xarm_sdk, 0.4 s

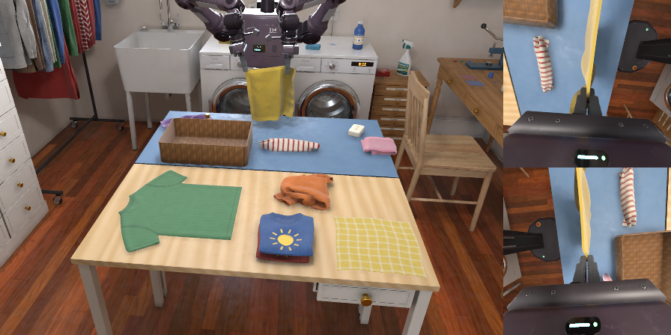R 469 -67 287, 0 24 -97, 100 0 0, 2. L 468 121 282, 0 1 -100, -100 -2 -1, 3. Base. Camera 2288 144 870, -85 -8 -51, -10 99 0
right.set_servo_cartesian([469.2, -66.8, 287.1, 179.7, -14.1, 90.2])
right.set_gripper_position(19)
left.set_servo_cartesian([467.9, 120.9, 281.9, -179.7, 0.4, -89.0])
left.set_gripper_position(24)
base.move(0.0, 0.0, 0.0)

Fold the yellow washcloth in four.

right.set_servo_cartesian([469.1, -67.0, 287.5, 179.8, -14.1, 90.2])
right.set_gripper_position(28)
left.set_servo_cartesian([468.1, 120.8, 282.0, -179.7, 0.4, -89.1])
left.set_gripper_position(30)
base.move(0.0, 0.2, 0.0)
